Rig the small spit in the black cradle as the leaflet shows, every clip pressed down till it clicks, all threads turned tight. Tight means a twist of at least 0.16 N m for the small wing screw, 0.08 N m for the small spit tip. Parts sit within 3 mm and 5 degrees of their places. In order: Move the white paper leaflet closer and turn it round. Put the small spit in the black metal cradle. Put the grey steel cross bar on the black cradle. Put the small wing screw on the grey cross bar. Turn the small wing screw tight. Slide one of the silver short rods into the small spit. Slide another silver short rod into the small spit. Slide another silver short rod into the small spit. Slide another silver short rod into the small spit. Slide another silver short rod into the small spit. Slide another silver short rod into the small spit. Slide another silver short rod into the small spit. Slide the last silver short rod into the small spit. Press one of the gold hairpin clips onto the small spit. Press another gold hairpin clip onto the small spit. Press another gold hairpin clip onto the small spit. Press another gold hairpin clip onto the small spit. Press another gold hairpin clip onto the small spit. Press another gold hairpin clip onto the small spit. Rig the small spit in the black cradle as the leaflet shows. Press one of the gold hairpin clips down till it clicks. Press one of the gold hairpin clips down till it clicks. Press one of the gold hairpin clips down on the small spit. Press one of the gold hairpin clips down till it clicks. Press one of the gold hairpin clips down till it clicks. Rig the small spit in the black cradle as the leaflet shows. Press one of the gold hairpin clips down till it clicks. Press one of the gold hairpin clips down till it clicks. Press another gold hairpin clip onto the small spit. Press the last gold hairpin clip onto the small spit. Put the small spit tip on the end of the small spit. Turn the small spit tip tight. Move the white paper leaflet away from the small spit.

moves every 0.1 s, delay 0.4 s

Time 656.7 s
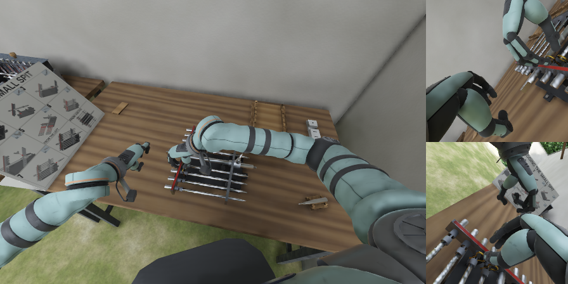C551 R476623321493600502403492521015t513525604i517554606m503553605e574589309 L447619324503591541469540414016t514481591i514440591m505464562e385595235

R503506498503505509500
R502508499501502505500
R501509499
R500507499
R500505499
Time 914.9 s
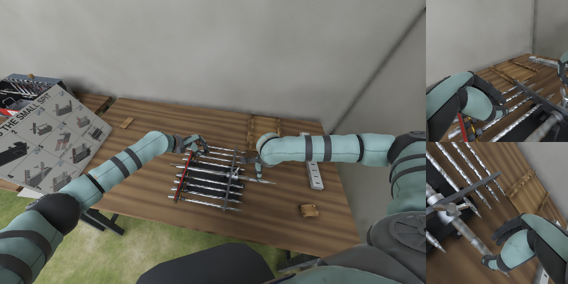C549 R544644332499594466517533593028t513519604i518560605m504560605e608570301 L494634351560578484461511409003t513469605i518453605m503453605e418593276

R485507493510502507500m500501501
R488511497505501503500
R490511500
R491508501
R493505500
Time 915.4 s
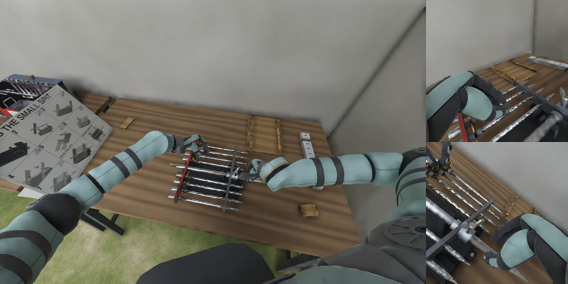C549 R534641329478598501518503598023t513523604i518558605m503558605e611577295 L494634351560578484461511409003t513469605i518453605m503453605e418593276

R495501499
hold
R498501499
hold
hold
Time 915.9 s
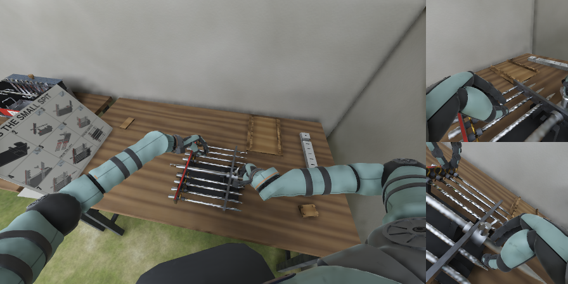C549 R529646329475597506519499598025t513521604i518559605m504558605e607584294 L494634351560578484461511409003t513469605i518453605m503453605e418593276

Rm500503501
R498500500
R495499500m500504501
R494499500m500505502
R495499500
R496500500
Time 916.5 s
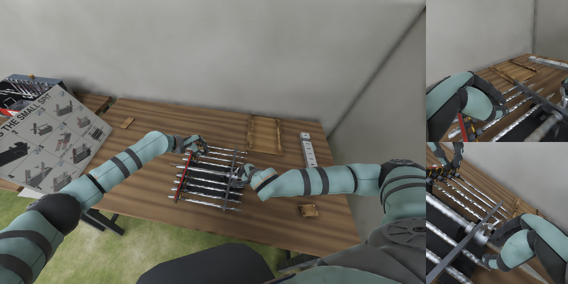C549 R529646329475597506519499598024t513521604i518559605m504557604e607585294 L494634351560578484461511409003t513469605i518453605m503453605e418593276

hold
Rm499505502
R499500499
R502500499i502500501m499506503
R504500498
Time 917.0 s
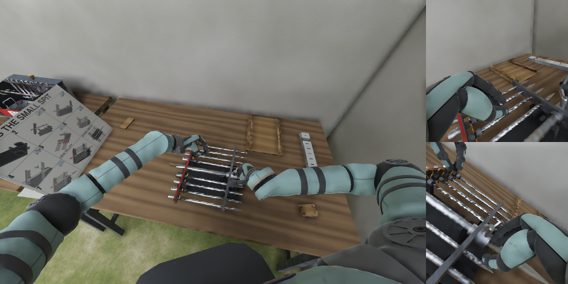C549 R527646329475597506519499598025t513520604i517558605m504557604e605586295 L493634351560578484461511409003t513469605i518453605m503453605e418593276

R506500498
Rm500506502
hold
Ri499500500m500507502
hold
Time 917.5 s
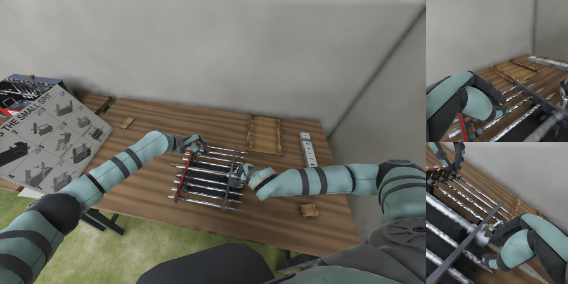C549 R528646329475597506519499598025t513520604i518559606m503558605e606585295 L494634351561578484461511409003t513469605i518453605m503453605e419593276

L499498499t500503500i500497500m500497500
R503498499 L494497499500498501500t500509500i500491500m500492500
R504496499 L487495499499494502500t500514500i500486500m500487500
R506491499m499506501 L476491499497489504500m500488500
R507485500501498500500m499502500e508484502 L465487499496484506500
R506479504503494499500m500496498 L456484498495481507500m500497500
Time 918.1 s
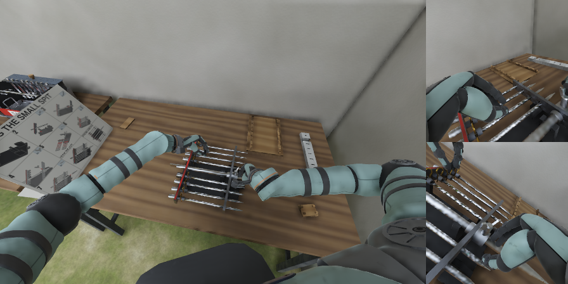C549 R529646329475597506518499598025t513520604i518559606m504558605e607585294 L494634351560578484461511409004t513469605i518453605m503452605e419593276

R504476510505489498500m500495498 L451482498495478508500
R500474517508483497500 L450482499494477508500
R497474525510478496500m500498500 L450483499494477508500
R495474530511475496500 L450483500494477509500
R494473531512473496500 L451483500494477509500
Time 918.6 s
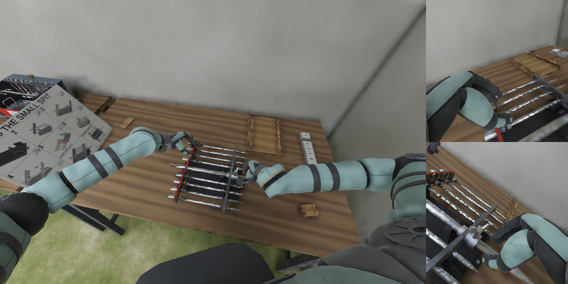C549 R532640330476597507514497599028t513520604i518559606m503563607e611578294 L478629351556583493483503401031t513482605i518439605m503438605e404586273

R494473531513472496500 L451483500494477509500
R494473531513473496500 L451483500494478509500
R494475527511476496500e497475508 L455484499494480508500
R495480522509480497500e494479509 L461486499495482507500
R497486515507486498500e494487507 L472490499496487505500
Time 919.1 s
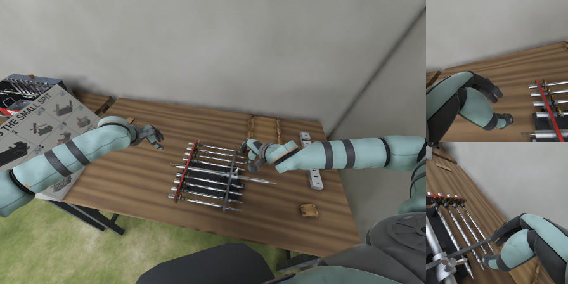C549 R530626344478596515472479594026t513520604i518559606m503559606e614563296 L450620352542591506528494404031t513483605i518439605m503438605e391578267

R498491508504492499500 L483493499497492503500
R499495503 L492497499
L499498499500499501500
R500499498500500500500
hold
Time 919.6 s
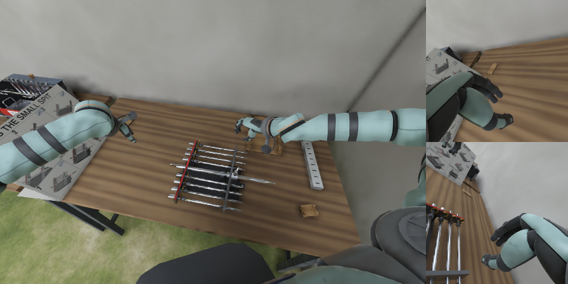C549 R528615359477594524435466569026t513520604i518559606m503559606e613551300 L427613352527596510560492421031t513483605i518439605m503438605e387569266

hold
hold
B502503500
B506510500
B512520500
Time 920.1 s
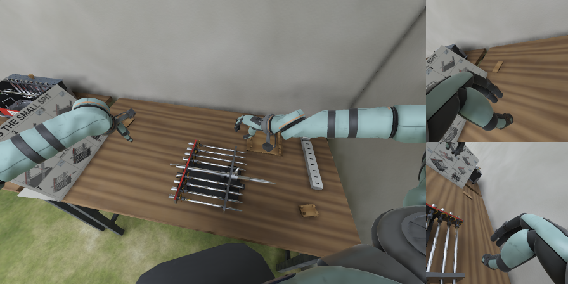C549 R528614360476594525433466566026t513520604i518559606m503559606e612550300 L425613352524596510563492423031t513483605i518439605m503438605e387568267

B518531500
B523540500
B527547501
B530552501
B531554500
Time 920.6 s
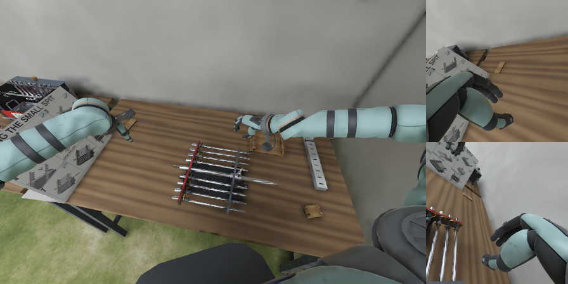C549 R526614360475594525434465566026t513520604i518559606m503559606e611551301 L423612353524597510563492423031t513483605i518439605m503438605e386569267

B531553500
R502498498 B529550500
B526546500
B522540501
B518531501
